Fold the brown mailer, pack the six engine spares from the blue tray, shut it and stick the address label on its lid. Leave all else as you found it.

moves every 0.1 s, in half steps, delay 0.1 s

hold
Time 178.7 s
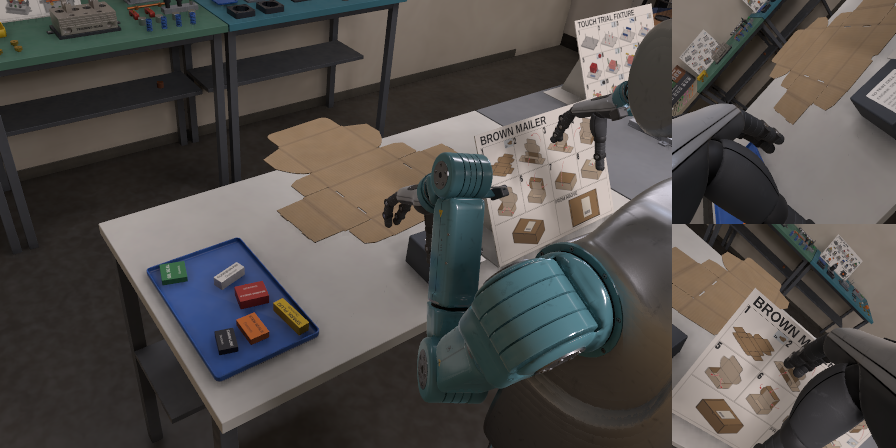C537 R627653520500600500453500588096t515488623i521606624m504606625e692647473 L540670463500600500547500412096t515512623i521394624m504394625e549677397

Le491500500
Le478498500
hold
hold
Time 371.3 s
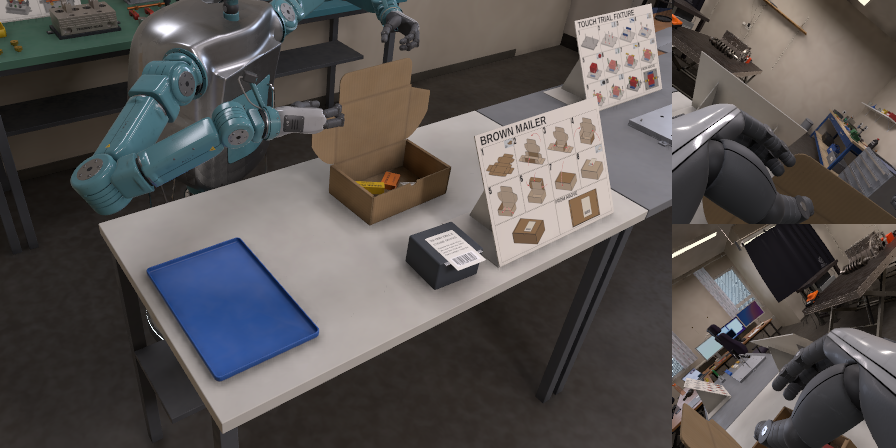C537 R500651548542518589591500458034t515522625i521571626m504571626e394676503 L543647640458517411409500542034t515478625i521429626m504429625e497646749

R500500500
hold
B500506494
B501517483
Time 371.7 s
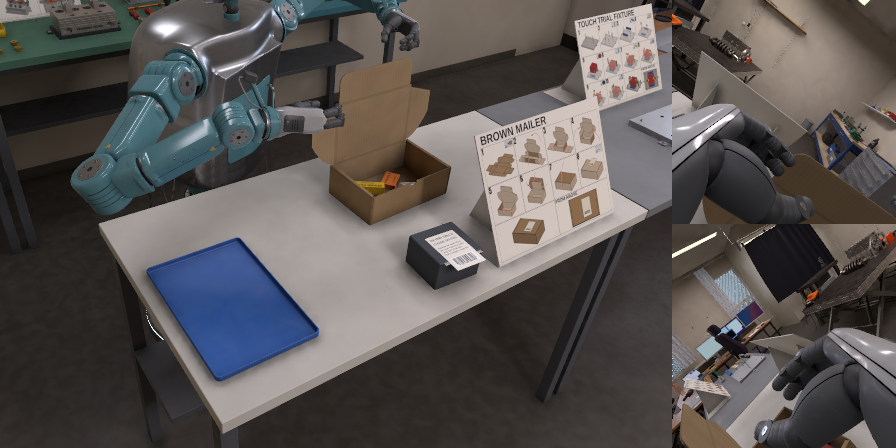C537 R500651548542517589591500458034t515522625i521571626m504571626e394676504 L543647640458517411409500542034t515478625i521429626m504429625e498646750

B502529471
B503540461
B504549452
B505555445
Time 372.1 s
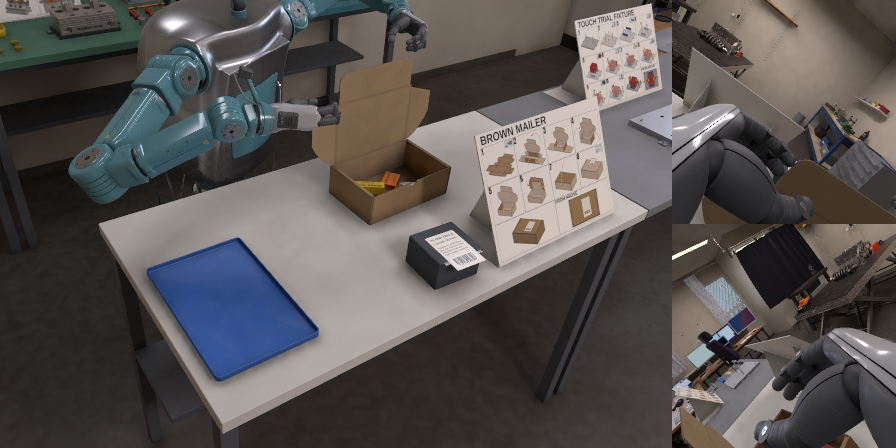C537 R499651551549517586587500451034t515522625i521571626m504571626e389676515 L549647639451518415413500550034t515478625i521429626m504429625e511646753

B506560440
B507563438
B507563438
B506560440
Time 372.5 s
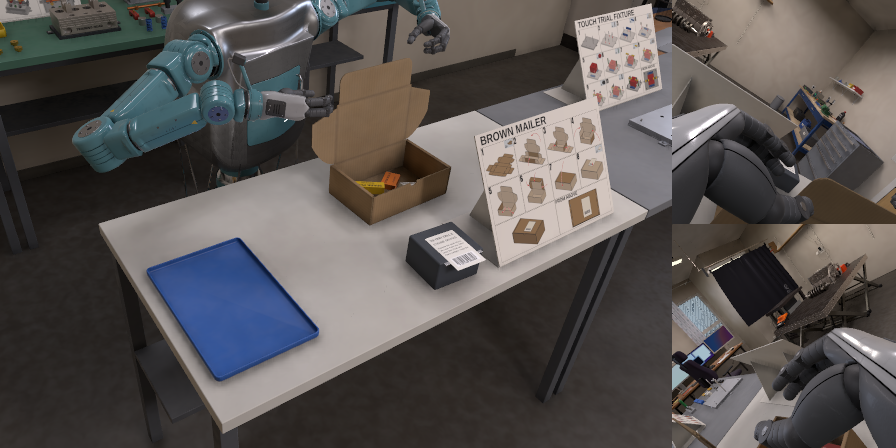C537 R496651562565518574575500434034t515522625i521571626m504571626e381676553 L563647638435517426425500566034t515478625i521429626m504429625e554646756

B505555444
B505549450
B504541459
L499500498 B503531469
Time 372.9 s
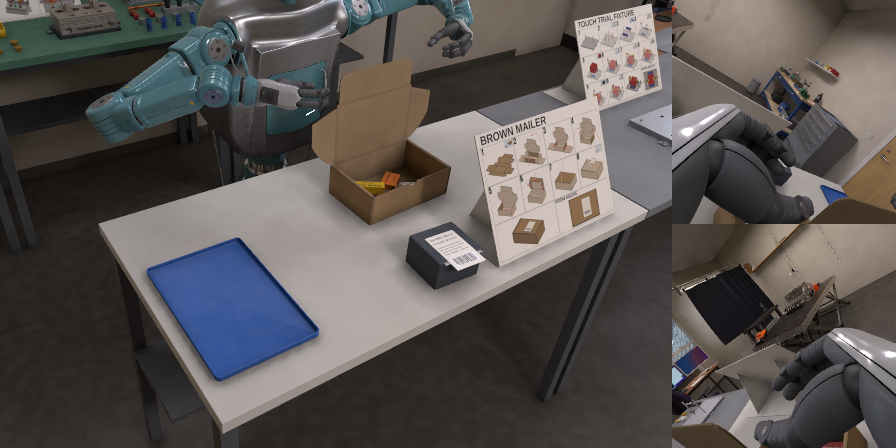C537 R495651570577518562563500422034t515522625i521571626m504571626e380676578 L574647634423517438437500578034t515478625i521429626m504429625e583646752

B501519480
B500508491
hold
hold
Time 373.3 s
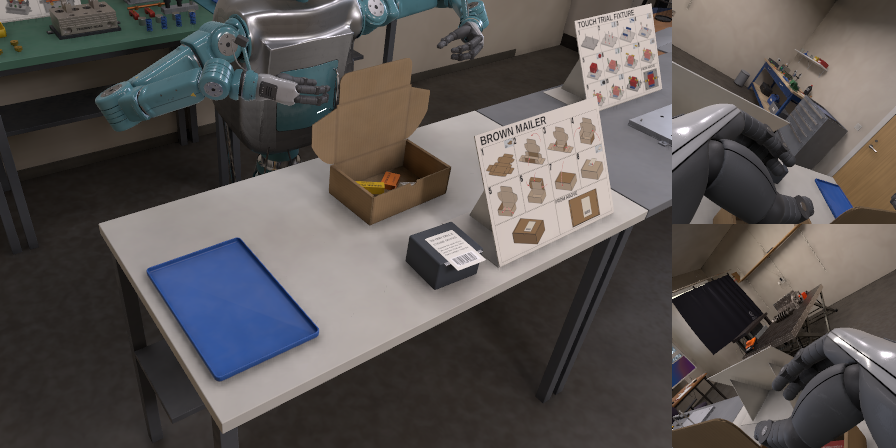C537 R495651572580518558559500419034t515522625i521571626m504571626e380676585 L577647632420517442441500581034t515478625i521429626m504429625e590646750

hold
hold
R524508526490498494500t500502500i500499500m500499500 L468512484494500496500t500499500i500501500m500501500
R544514550482498486500t500504500i500496500m500496500 L438522468489498492500
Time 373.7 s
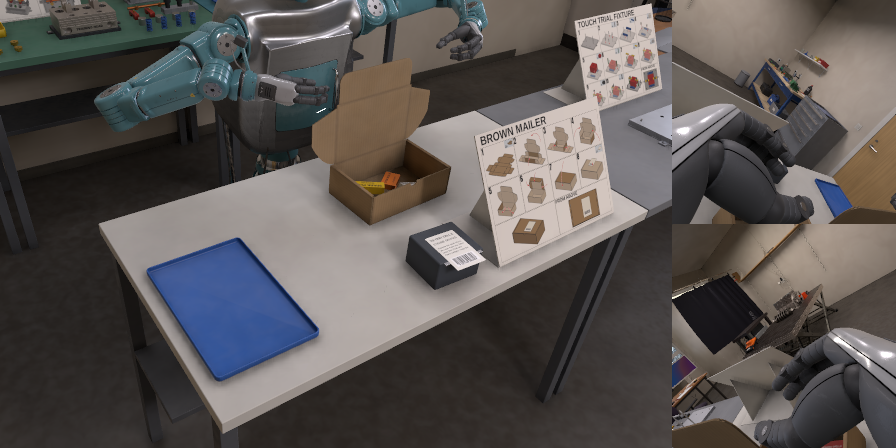C537 R495651572580518558559500419034t515522625i521571626m504571626e380676584 L577647632420517442441500581034t515478625i521429626m504429625e589646750

R540510543486498489500t500505499i500495499m500498499 L441520470489498492500m500501500
R523504525493500495500t501512497i500490497m500495498 L459512480493498495500
R516504515496500497500t500501500i500499500m500498500 L468510484496498495500
R515504513 L471510485494500496500e512536483
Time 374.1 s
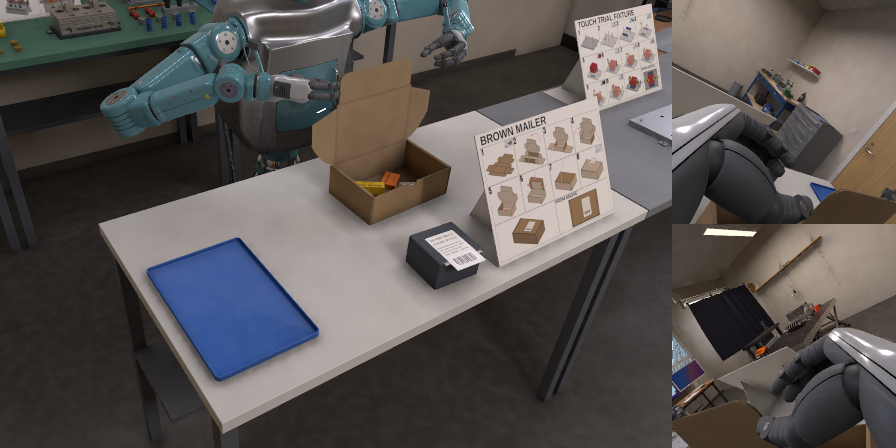C537 R503654581580518557559488420019t516531623i521563624m504567624e385680582 L565652626422518440441509580032t516477625i521430626m504430625e594654745

R517504512499500498500t499496501i500504501 L472508483494500496500t499497500i500502500m500502500
R522506518 L466508481t500497500m500501500
R529508524i500499500m500499500 L464510475497500499500t500489497i500507498m500503499
R527504518t500505500i500495500m500495500 L465510473497498499500t500496499i500503499m500501500
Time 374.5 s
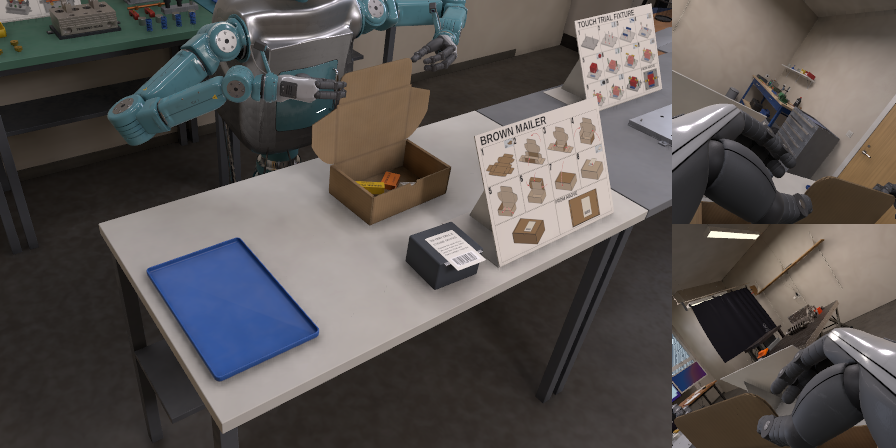C537 R507655584580517557559487421024t515527624i521566625m504567625e391686580 L558654622422517440441513580028t515474625i521432625m504431625e596663739

L466510470t500491498i500506499m500503499
R501500502i500495500m500495500 L474504479t500504501i500498501m500501500
Rt500504500i500495500m500495500 L489500490t500499500i500501500m500501500
Rt500504500i500495500m500495500 L497500499t500506501i500496501m500500501
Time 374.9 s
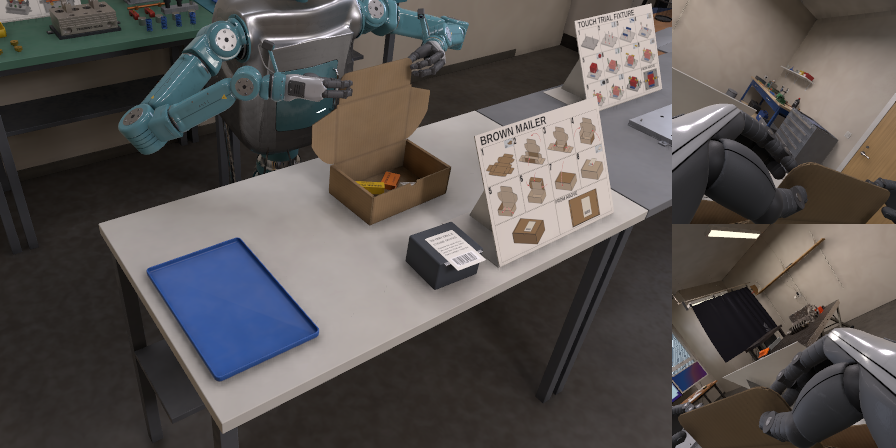C537 R510655586580517557559487421015t515532624i521561625m505562625e394688579 L552655617422517439441513579018t515468623i521437625m504433624e597674731

Rt500504500i500494500m500495500 Lt500502501i500499501m500499501
Rt500504500i500494500m500495500 Lt500498501i500503501m500504501
Rt500504500i500494500m500495500 Li500505500m500505500
Rt500504500m500495499 Lt500495500i500507500m500506500
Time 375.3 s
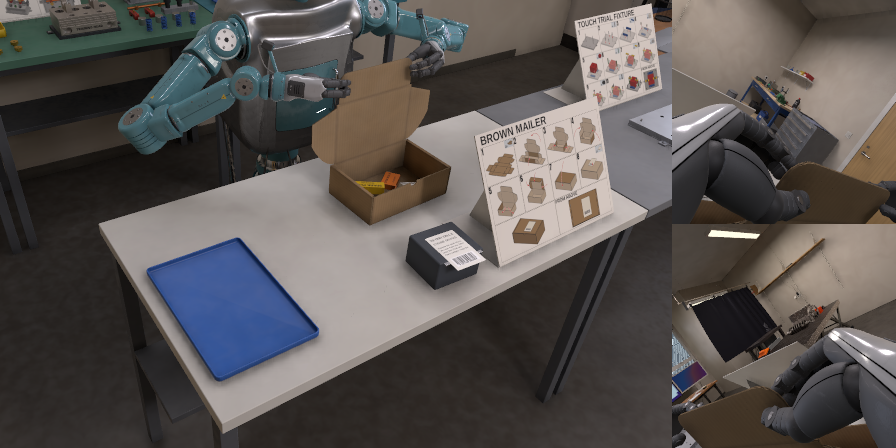C537 R510655586580517557559487421003t516537624i521554626m505555626e394688579 L551655617423517439441514579020t515470625i521436626m504435626e597674730

Rt500501500m500499500 Lt500495500i500507500m500506500
Rt501512496i499491496m500497498 Lt500495500i500506500m500506500
Rt502522490i498484492m500494496 Lt500495500i500507500m500506500
Rt503528486i498480490m500492495 Lt500495500i500506500m500506500
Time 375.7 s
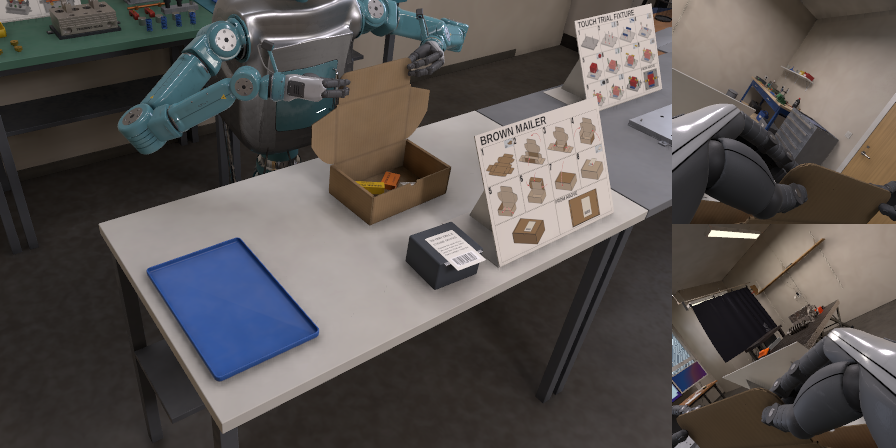C537 R510655586580517557559487421000t516538625i521552626m505552625e394687579 L551655617423517439441514579007t515465625i521443626m504442626e597674730

Lt500495500i500505499m500506500
Rt503527487i499479490m501492496 Lt500493497i499507497m500502498
Lt501482492i499513494m500504496
Lt503472486i498518491m500506495
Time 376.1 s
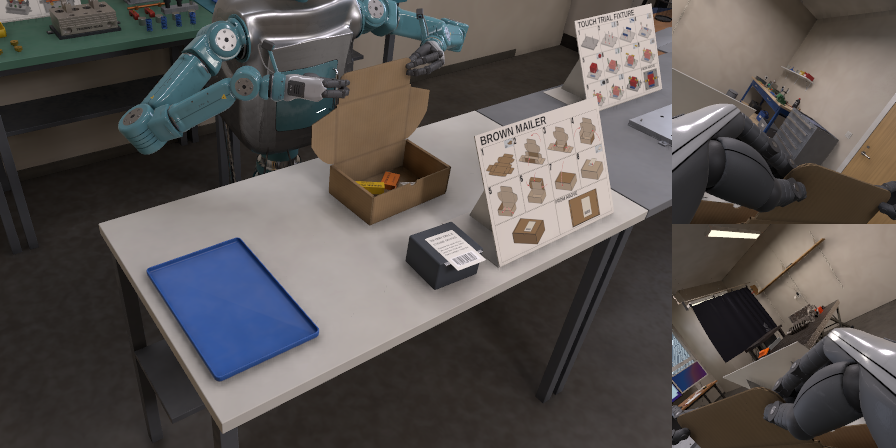C537 R510655586580517557559487421000t516539624i521551626m505551624e394688579 L551655617423517439441514579000t515463625i521449626m504448625e597674730

Lt503470486i498517491m500506497
Lt503469486i497519491m500506498
R503498496507500505500 L505500496507500505500t503471486i497520490
R506498490519500516500 L508498489520500515500m501507497
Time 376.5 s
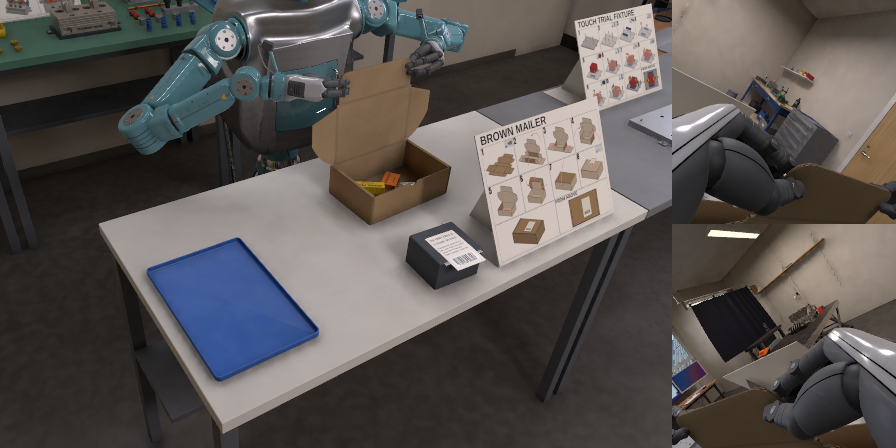C537 R510655586580517557559487420000t516539624i522551626m505551624e394688579 L551655617423517439441513579000t516461624i522449626m504449624e597674730

R510498484528498522500 L511500486530500521500
R510500484531498523500 L511502486531500523500
R511502486531500523500 L511502486531500523500
R511502486531500523500i497481491 L511502486531500523500
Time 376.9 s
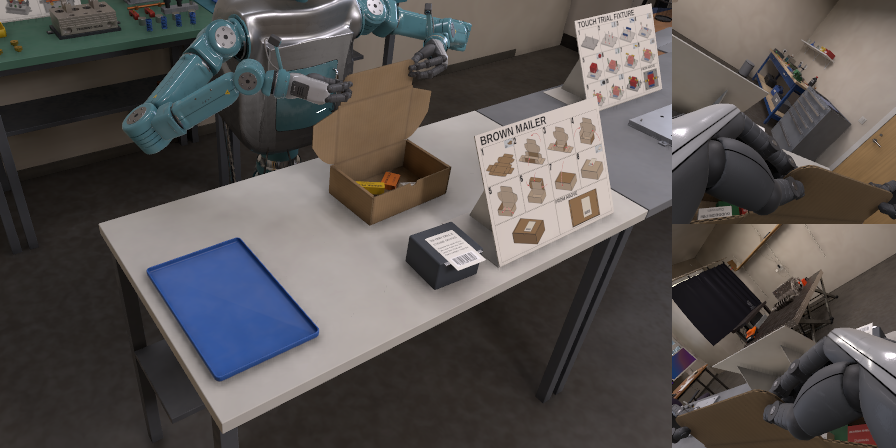C537 R512655583577517561560513421000t515539624i522550625m505552625e400684574 L553655614420517443440487579000t515461624i521450625m505448624e600672724

R511504486531500523500 L511504486531500523500i498519491m500509495
R509506487531500523500 L511506486531500523500
R509508487532500525500 L509508487531500523500
R511510486532500525500t504528487i497483491m499489495 L509512487532500525500
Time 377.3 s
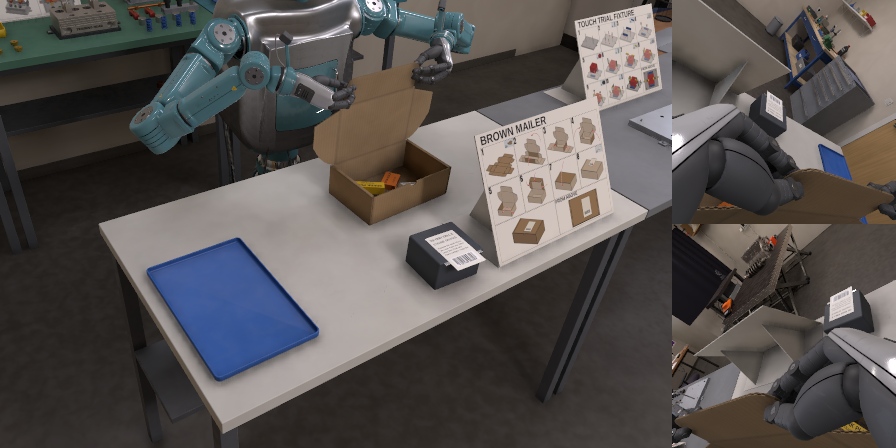C537 R514656580574515565555541427000t515539624i522550625m505553625e406681570 L556656611417516447445459573000t514461624i521451625m504447624e601672716

R509512487529500524500 L510514489532500525500
R509516487529500524500 L510516489533500522500
R509518487532500525500 L510518489533500522500t505470486i498516492m501510495
R507518488532500525500 L510518489533500522500
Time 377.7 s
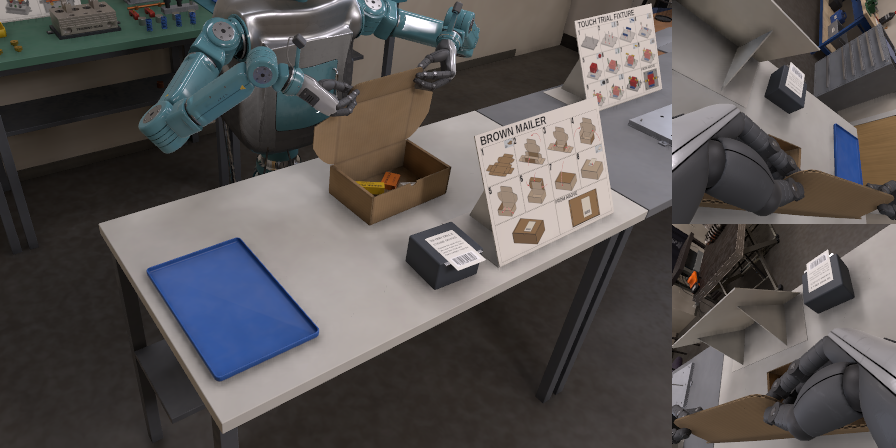C537 R516657578572513568546565439000t514538624i522549625m503552625e412679567 L557657609414513450455435561000t514462624i521451625m504448624e602671709

R508518489532500525500 L508518489531500523500
R506518490532500525500 L508520489531500523500
R505520491530500526500 L507520492533500522500
R505520491529500524500t505529486m502491495 L507520492533498522500
